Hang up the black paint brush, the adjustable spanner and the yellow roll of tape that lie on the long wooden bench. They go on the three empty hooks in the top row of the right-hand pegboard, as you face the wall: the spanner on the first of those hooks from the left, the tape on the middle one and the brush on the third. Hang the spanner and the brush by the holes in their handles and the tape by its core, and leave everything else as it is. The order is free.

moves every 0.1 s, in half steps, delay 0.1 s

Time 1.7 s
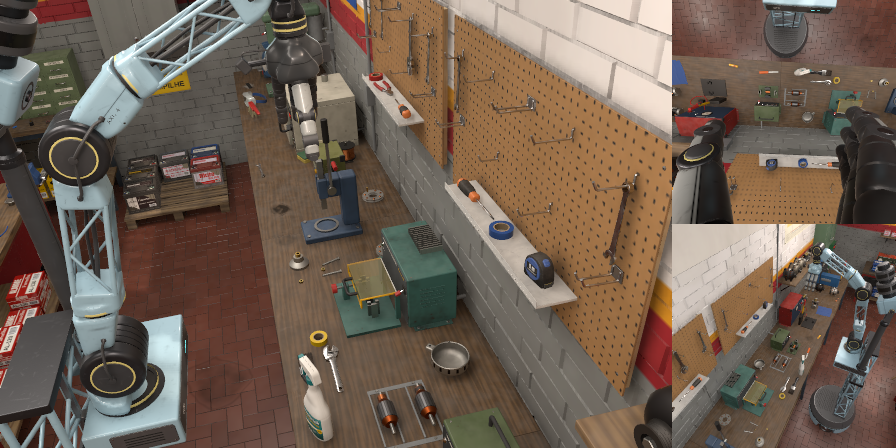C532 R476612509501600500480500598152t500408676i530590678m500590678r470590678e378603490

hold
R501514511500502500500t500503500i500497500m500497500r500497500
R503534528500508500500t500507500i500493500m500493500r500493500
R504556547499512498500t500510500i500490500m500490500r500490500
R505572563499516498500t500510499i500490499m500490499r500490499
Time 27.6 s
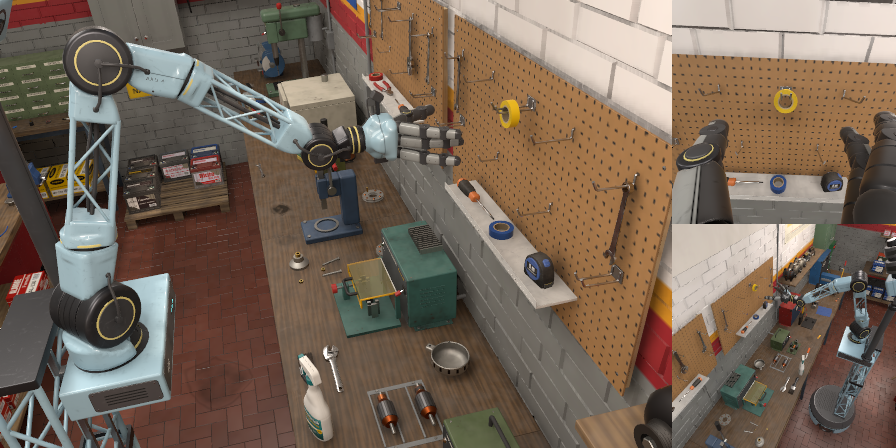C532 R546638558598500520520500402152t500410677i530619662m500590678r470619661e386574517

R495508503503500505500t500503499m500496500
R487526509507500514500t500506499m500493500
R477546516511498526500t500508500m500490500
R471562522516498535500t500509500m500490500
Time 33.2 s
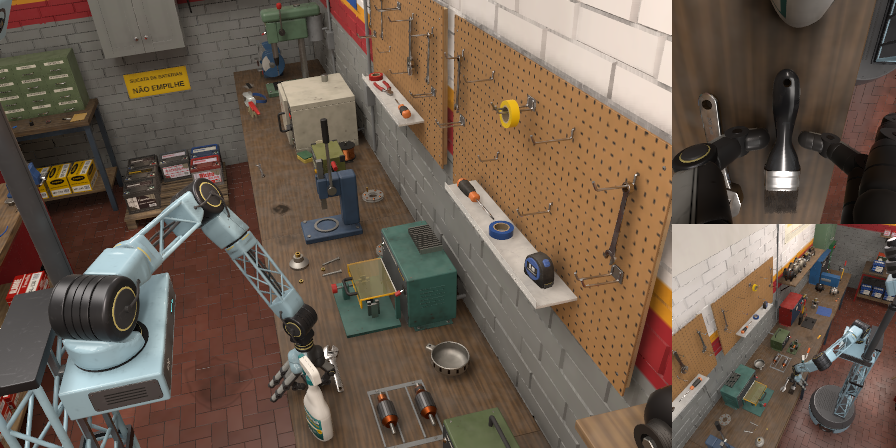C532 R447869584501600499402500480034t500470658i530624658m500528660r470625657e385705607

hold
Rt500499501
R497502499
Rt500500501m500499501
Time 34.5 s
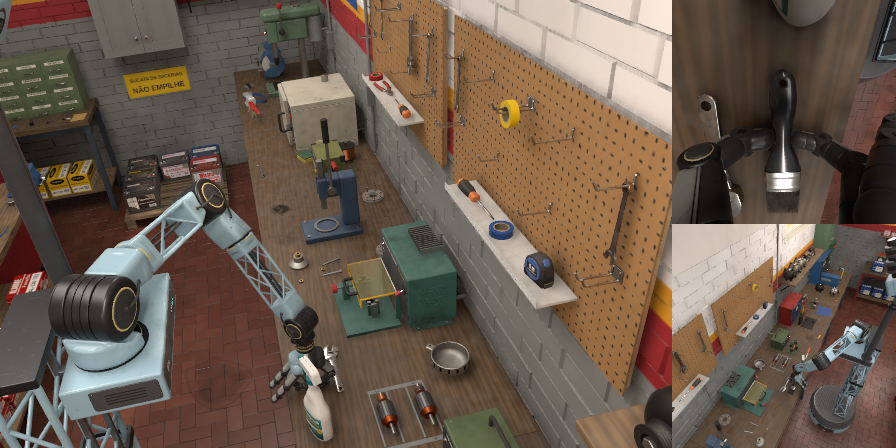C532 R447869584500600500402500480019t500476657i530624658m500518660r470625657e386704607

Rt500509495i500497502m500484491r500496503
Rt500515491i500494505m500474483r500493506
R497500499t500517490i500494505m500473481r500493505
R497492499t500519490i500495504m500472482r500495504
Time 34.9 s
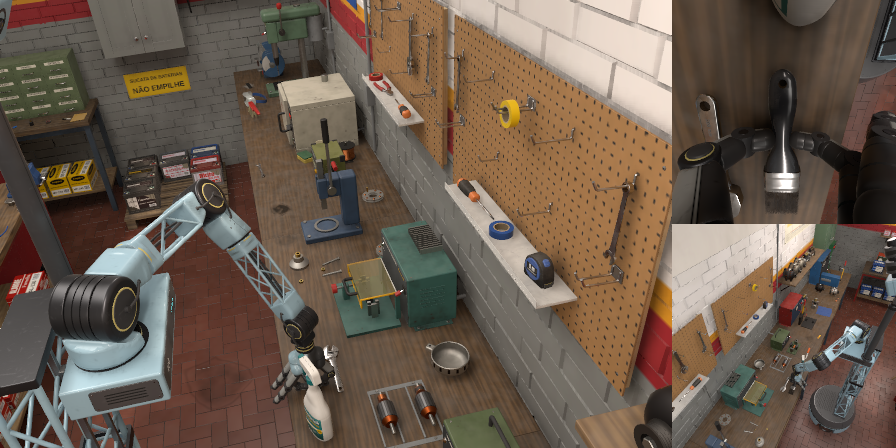C532 R447869584500600500402500480014t500478656i530616665m500516658r470616665e385705607

R500484500t500515493i500494504m500476487r500495503
R501474506t500512495i500492505m500481491r500495503e491476505
R499466512t500509497i500494504m500486494r500495503e485474506
R495458521t500508497i500494503m500487494r500493504
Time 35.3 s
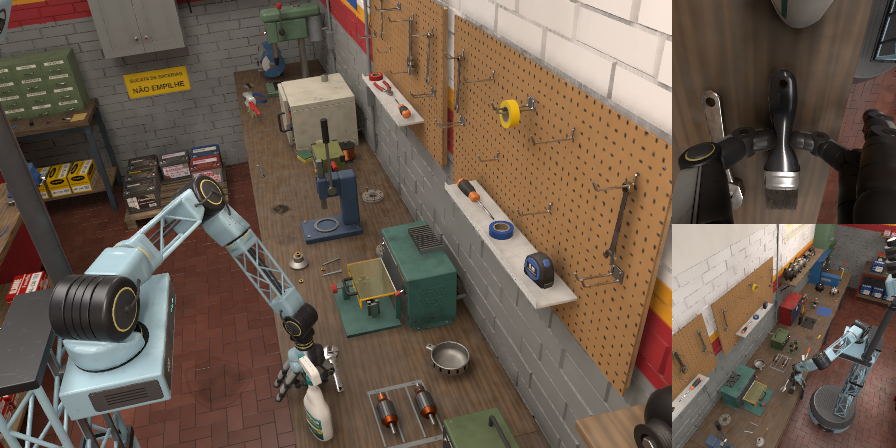C532 R447866585500600500402500480015t500478657i530607671m500516659r470607670e385702607

R495454525t500510494m500484491r500495503
R496454527t500513493m500481489
R496458522t500515492i500496502m500478487r500498501e482462505
R498472514t500516491i500495502m500476485
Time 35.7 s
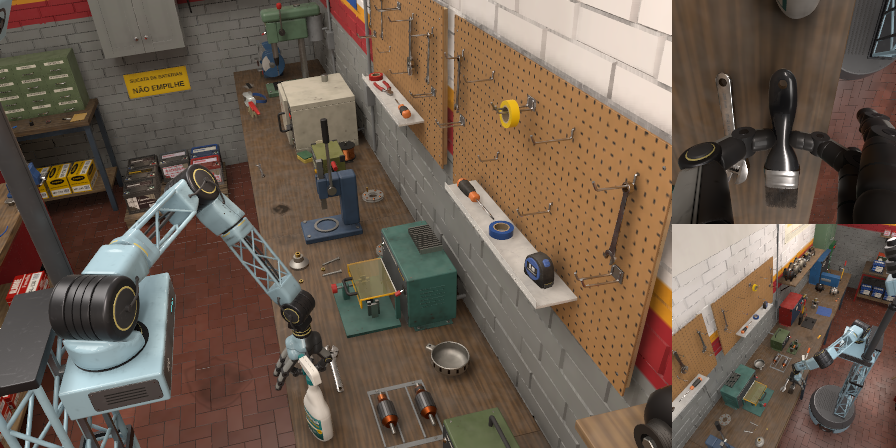C532 R446857590500600500402500480015t500478658i530602673m500516659r470602674e382694608

R498488505t500518490m500473483
Rt500519489i500496502m500472482r500499500
Ri500497501
Rr500498501
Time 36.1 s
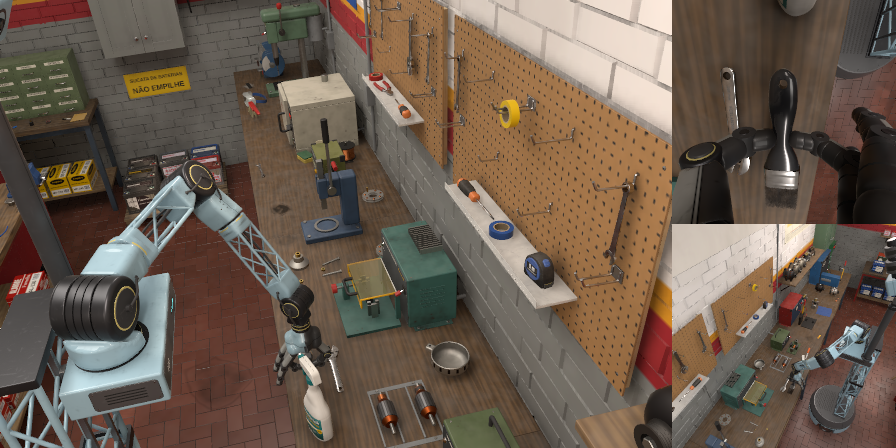C532 R445854591500600500402500480014t500478658i530596676m500516659r470600674e380691609

R498486501r500497501
R499464507
R500434513e480444501
R499410516500498500500r500498501e475426499
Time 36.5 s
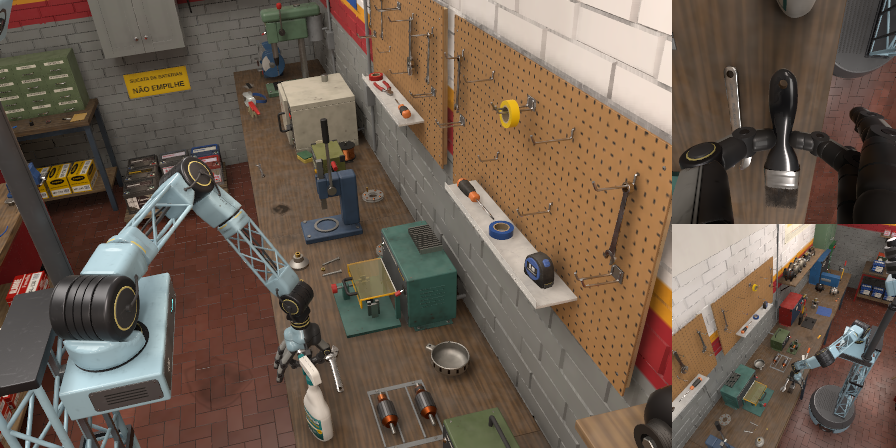C532 R445850592500600500402500480014t500478658i530594676m500516659r470597676e380688609

R499390516e469408496
R506374515500498500500e470396491
R509366513500496500500e468396485
R511362512e469398480
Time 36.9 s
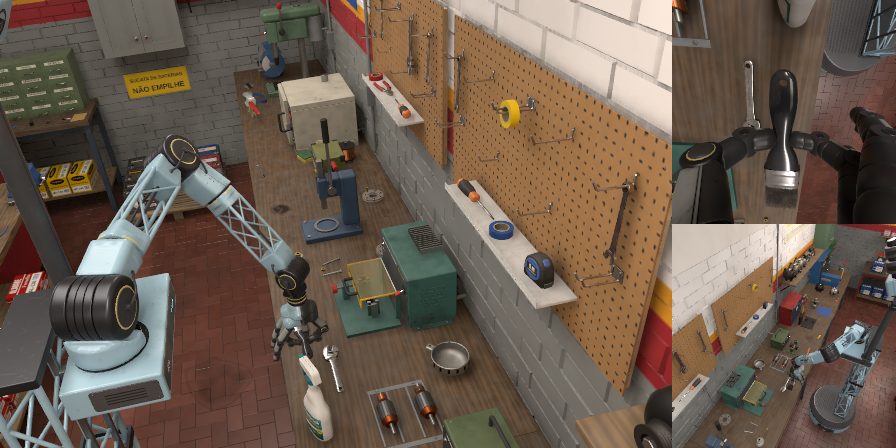C532 R446827595501600500402501479014t500478658i530594676m500516659r470595676e374671608

R518362509502498499500e471396474
R529362508506504495500e475396468
R543362505514510488500e483394462
R554364504520514483500e488390455
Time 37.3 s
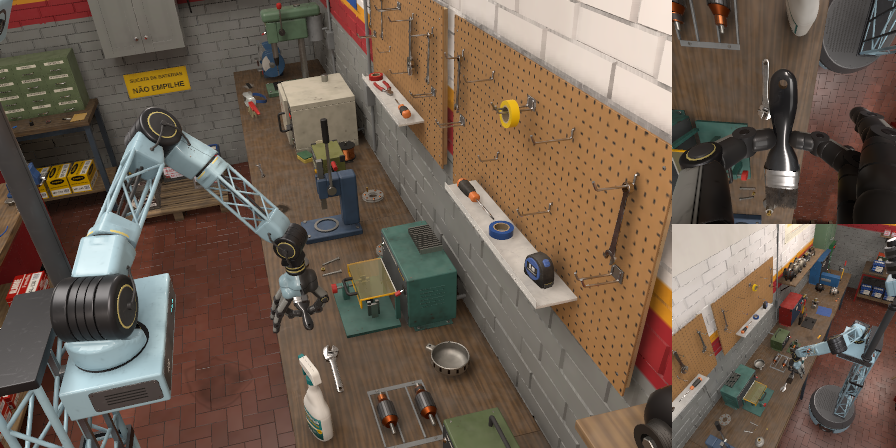C532 R450799597504600504402504480014t500478658i530594676m500516659r470595676e368649603

R566364497527514477500e499390446
R578368489529510474500e510396441
R587374480529504474500e517410442
R592378473529496474500e523426448
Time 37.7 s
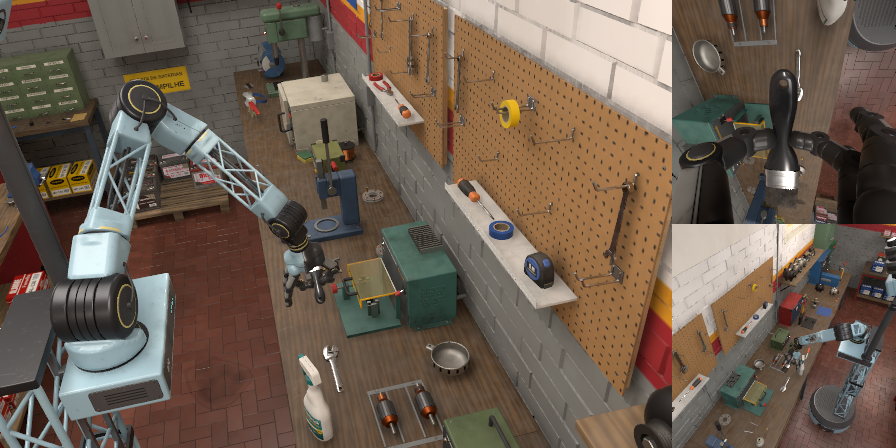C532 R464772597520596521403522490014t500478658i530594676m500516659r470595676e368627593

R594382468528486472500e526442455
R593384463525478469500e532454461
R592386460519472468500e536464466
R587388455514464466500e541468466
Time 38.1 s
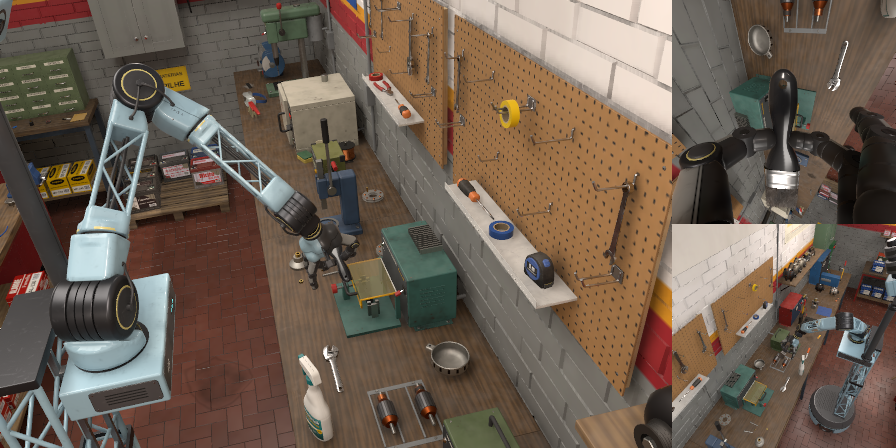C532 R483748590534585540411543486014t500478658i530594676m500516659r470595676e373614583

R581392452507458465500e545472465
R577394449500454464500e544474464
R570392448493450465500e542472463
R565392446486446464500e538472460
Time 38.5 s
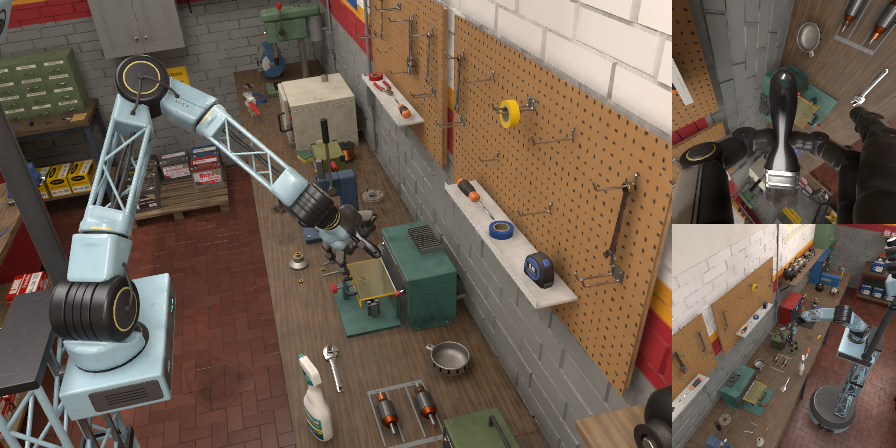C532 R499725581539575553431562463014t500478658i530594676m500516659r470595676e381608576

R557392446482446464500e532472461
R551392447478446466500e525472462
R546392445475448468500e519472463
R542390447472450472500e515472463
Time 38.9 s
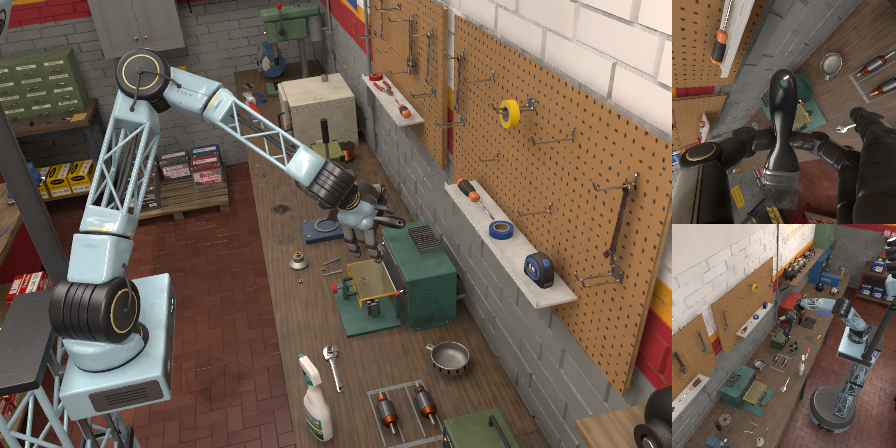C532 R510703570536574557468567433014t500478658i530594676m500516659r470595676e387602568

R537390445470452473500e511476465
R535388446469454475500e509478469
R534388444468458478500t500519488m500473483e512482471
R538388442468462482500e518486473
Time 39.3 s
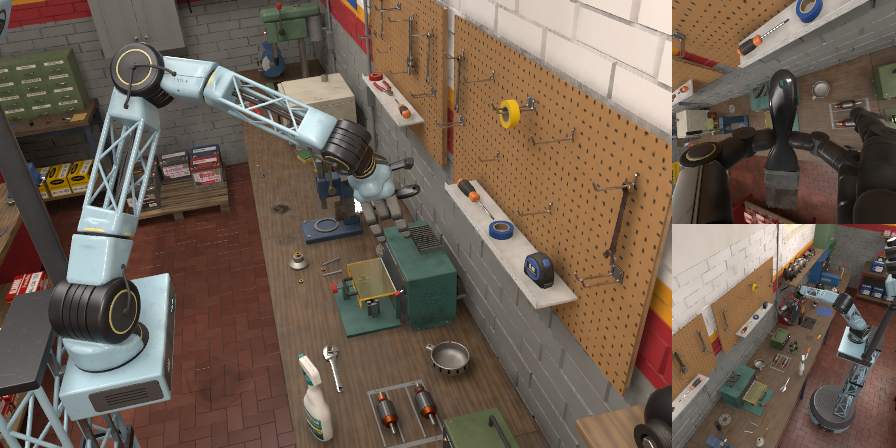C532 R518681558532580551505553415014t500478658i530594676m500516659r470595676e389597561

R540392441470470486500e522490477
R544394441471476488500e528496481
R552398444472482490500e536502483
R559402445473490491500e547508482
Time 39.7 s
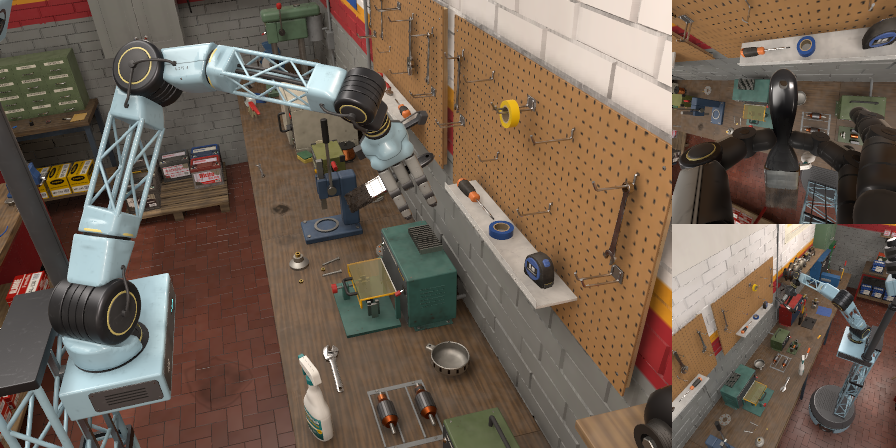C532 R526659546531586540527532409014t500479657i530594676m500516659r470595676e393595557

R569408446476496492500e557514484
R580416445480502492500e568518483
R592426448485510492500e582526480
R605442455486516491500e591536476
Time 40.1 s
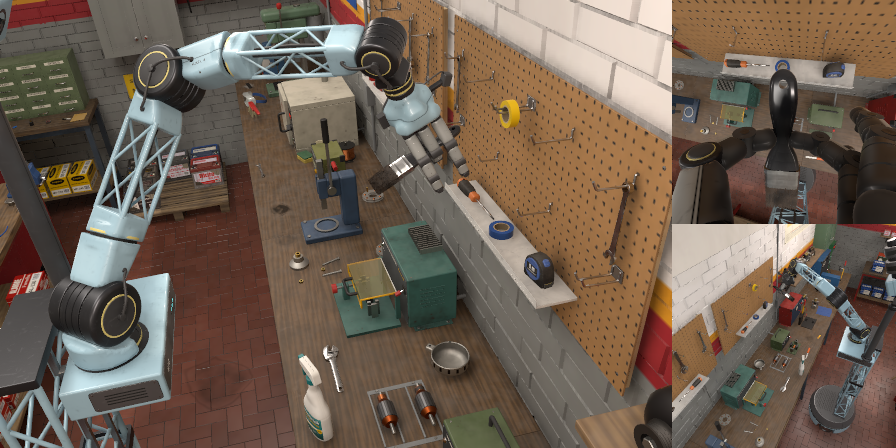C532 R540641535535590525530515406014t500479657i530594676m500516659r470595676e405597553

R608458465489516492500e594542472
R602472475495516494500e588542470
R586482483499512494500e574534469
R566488488501506493500
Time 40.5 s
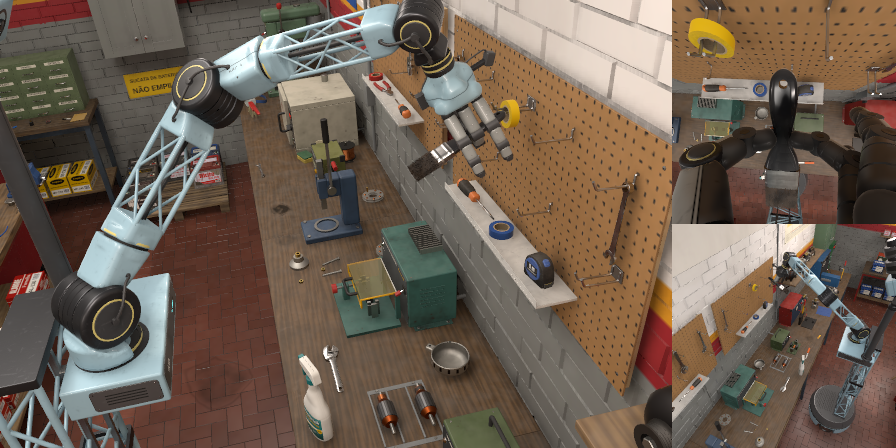C532 R561633528540590515520507402014t500479657i530594676m500516659r470595676e424605547

R544492493
R524496499
hold
hold
